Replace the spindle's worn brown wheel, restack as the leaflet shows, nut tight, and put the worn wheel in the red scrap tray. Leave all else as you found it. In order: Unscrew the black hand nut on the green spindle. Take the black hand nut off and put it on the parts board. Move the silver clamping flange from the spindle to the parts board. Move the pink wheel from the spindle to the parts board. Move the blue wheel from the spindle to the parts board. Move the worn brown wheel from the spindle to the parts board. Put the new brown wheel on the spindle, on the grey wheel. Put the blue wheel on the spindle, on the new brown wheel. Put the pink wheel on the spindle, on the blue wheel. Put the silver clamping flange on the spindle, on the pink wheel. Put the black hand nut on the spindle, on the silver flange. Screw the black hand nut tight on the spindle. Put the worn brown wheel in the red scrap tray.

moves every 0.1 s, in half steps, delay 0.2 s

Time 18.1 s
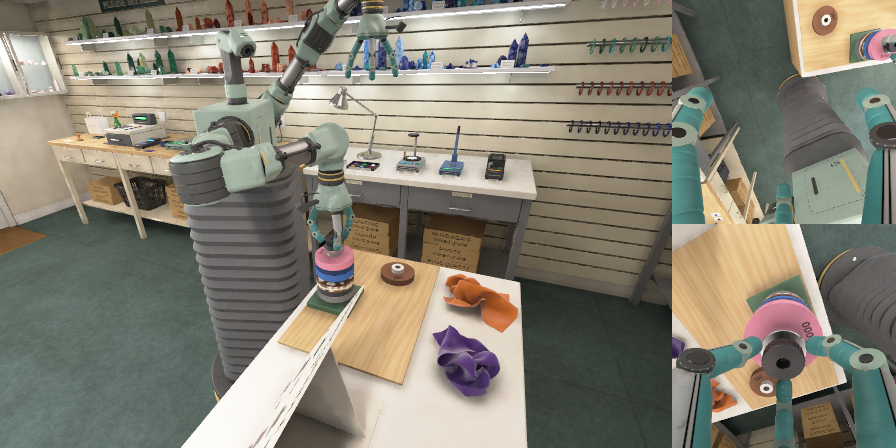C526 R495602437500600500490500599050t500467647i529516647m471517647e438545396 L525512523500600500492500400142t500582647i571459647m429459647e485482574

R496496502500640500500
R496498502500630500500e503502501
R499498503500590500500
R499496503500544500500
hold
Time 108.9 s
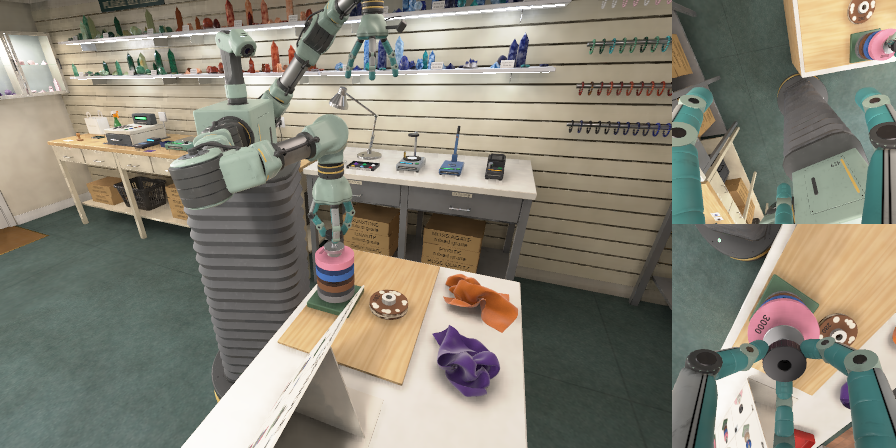C526 R495598437500600501593500464036t500474646i523513646m478513646e438546396 L526512523500600500492500400142t500582647i571459647m429459647e485482574

hold
R499502503
R499506503
R497512503
R497512503499502498500
R496508502499512498500
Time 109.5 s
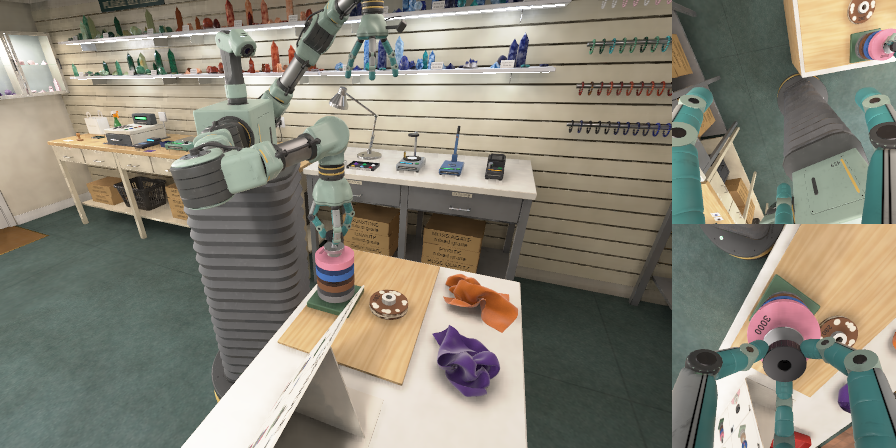C526 R495599437500600500594500465036t500474646i523513646m478513646e439547396 L526512523500600500492500400142t500582647i571459647m429459647e485482574

R498502501500528500500
R499498503500564500500
R500498504500602500500
R499498503500626500500
R499498503500634500500
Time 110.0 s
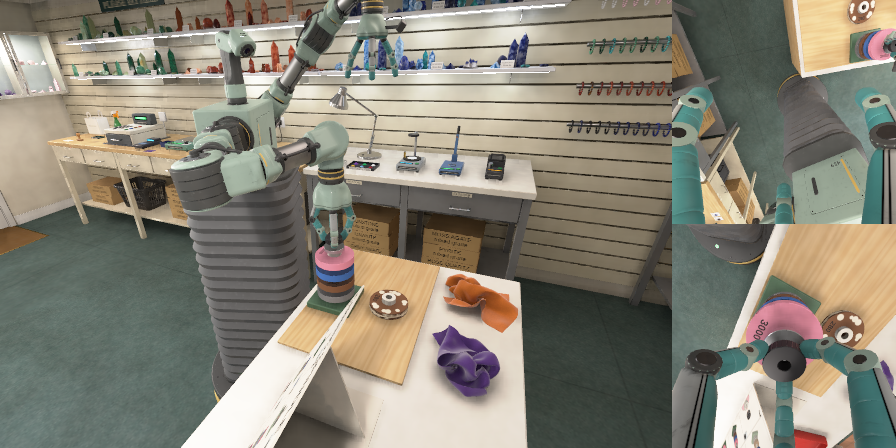C526 R495601437500600500581500442036t500474646i523513646m478513646e438548396 L525512523500600500492500400142t500582647i571459647m429459647e485482574

R499498503500634500500
R499498503498634501500
R501498502498634501500
R501498502498636501500e505500502
R499498503499636498500
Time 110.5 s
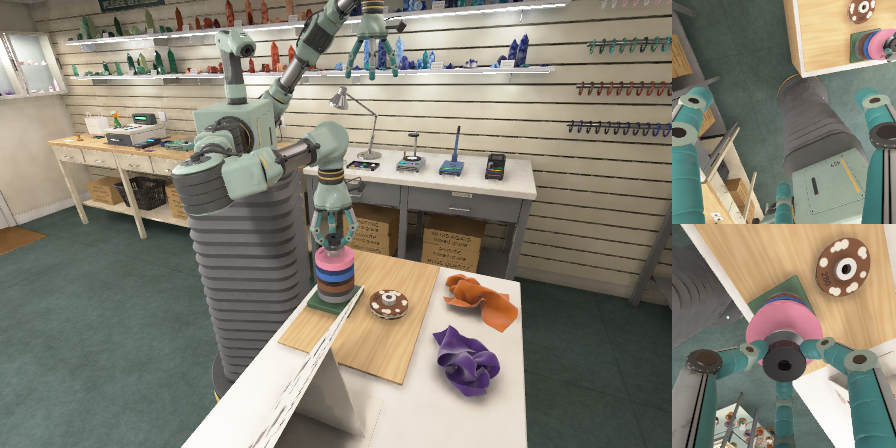C526 R495601437500600500491500400036t500474646i523513646m478513646e439550396 L525512523500600500492500400142t500582647i571459647m429459647e485482574

R499498503499636498500
R499498503500636500500
R499498503500636500500
R499496503500634500500
R499496503500634500500
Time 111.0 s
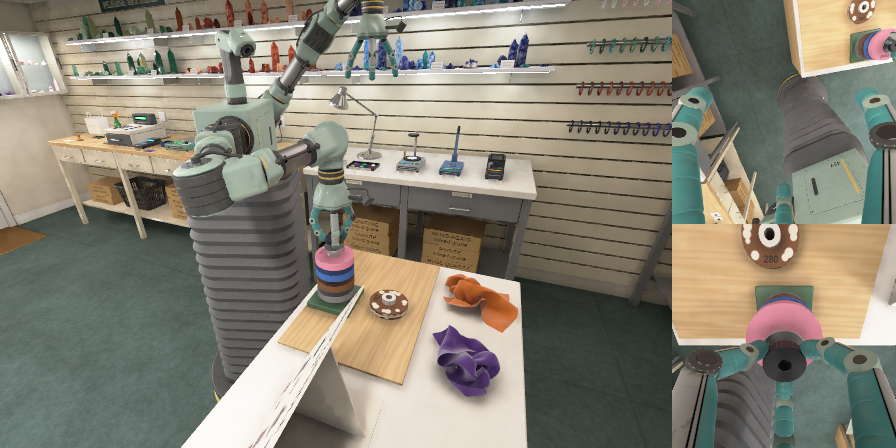C526 R495601437500600500413500451036t500474646i523513646m478514646e439550396 L525512523500600500492500400142t500582647i571459647m429459647e485482574

R499498503500634500500
R499496503500636500500
R499496503500636500500
R499496503500636500500
R497496503500634500500
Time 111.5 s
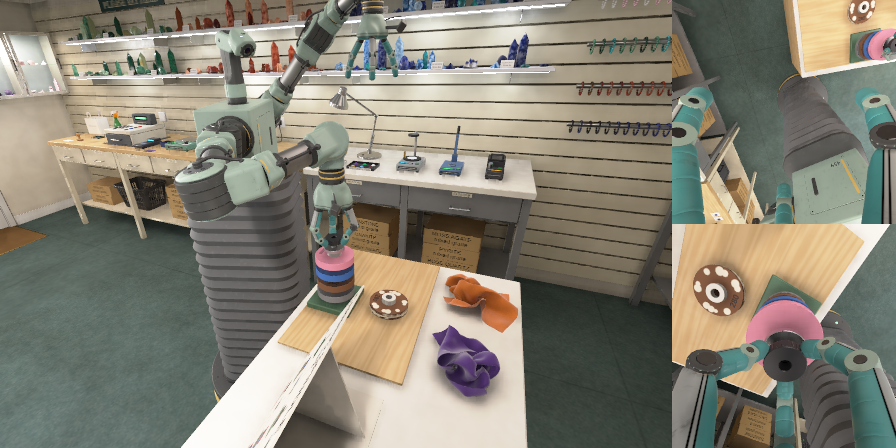C526 R495601437500600500415500552036t500475646i523513646m478514646e439552396 L526512523500600500492500400142t500582647i571459647m429459647e485482574

R497496503500634500500
R497496503500634500500e502504499
R499496503500636500500
R500496504500636500500
R500496504500636500500
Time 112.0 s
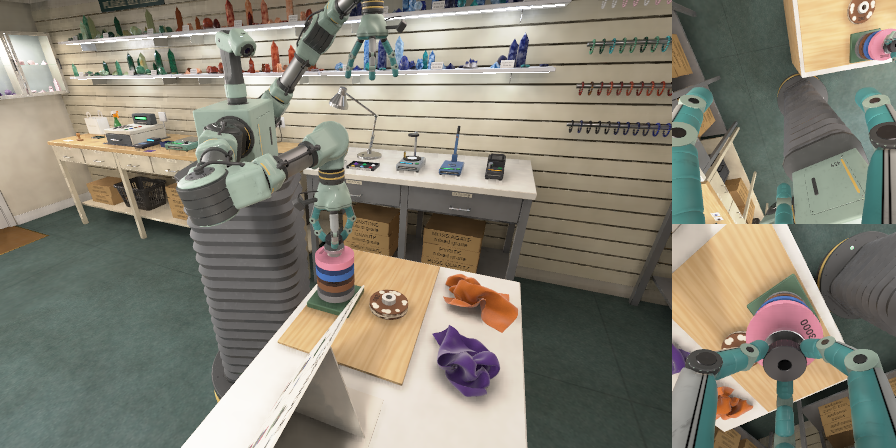C526 R495601437500600500515500599036t500474646i524513646m478514646e440554396 L526512523500600500492500400142t500582647i571459647m429459647e485482574

R498496505500634500500t500511496i486494495m510493496
R499496503500626500500
R500496504500588500500
hold
R499496503499512498500
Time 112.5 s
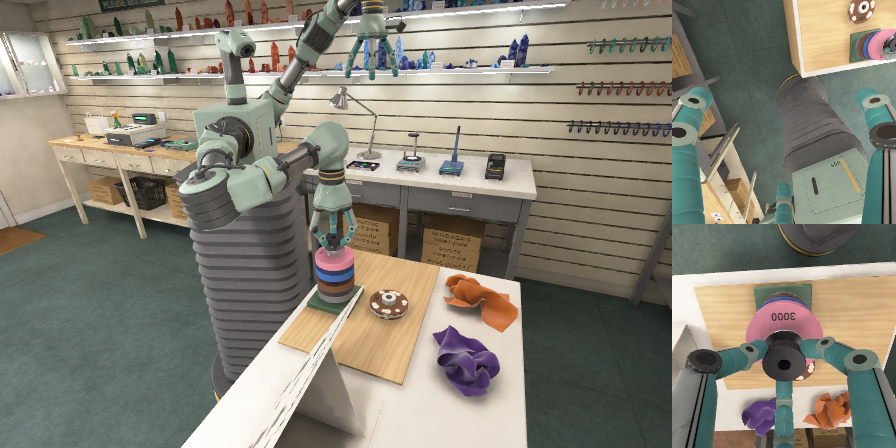C526 R495601437499600500589500545036t500474646i523513646m478513646e440556396 L525512523500600500492500400142t500582647i571459647m429459647e485482574

R499496503
hold
Rt500509497i490495497m509495497
R499496503500494500500t500503499i497498499m503498499
R500496504500482500500t500499500i501500500m499500500
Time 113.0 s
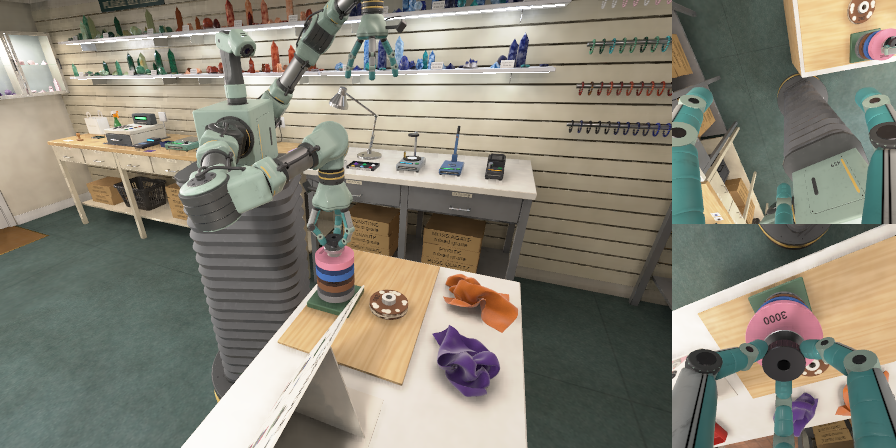C526 R495601437500600500596500527036t500474646i523513646m477513646e440557396 L525512523500600500492500400142t500582647i571459647m429459647e485482574

R500496504500442500500t500498500i502501500m498501500
R499496503500400500500t500497500i503502500m497502500
R499498503500372500500t500497500i504502500m497503500
R498498501500364500500i502501500
R497498503500362500500t500498500i501501500
